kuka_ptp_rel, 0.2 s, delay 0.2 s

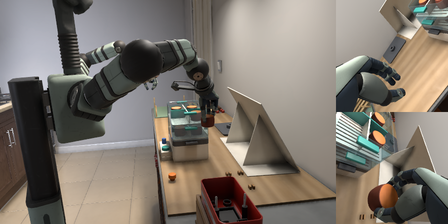R joints 156 65 39 120 52 -14 -67, 455 -269 227, 1 -1 -100, 84 55 0, 42, tips 12 11 104, 21 66 105, 6 66 105, -9 36 47. L joints 148 68 58 110 66 -18 -71, 469 299 274, 0 0 -100, -87 48 0, 15, tips 12 -26 104, 20 -53 105, 5 -53 105, -8 -33 55. Torso joints 755. Base. Camera -41 -995 462, 41 88 -23, 90 -44 -6

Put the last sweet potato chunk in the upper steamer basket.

R: PTP_REL {A1 0.21, A2 -5.71, A3 3.95, A4 0.74, A5 -2.24, A6 -2.88, A7 5.09}
R: GRIP(27.2)
R: SET_ring({ring_x 0.0, ring_y 1.4, ring_z -0.7})
L: GRIP(15.3)
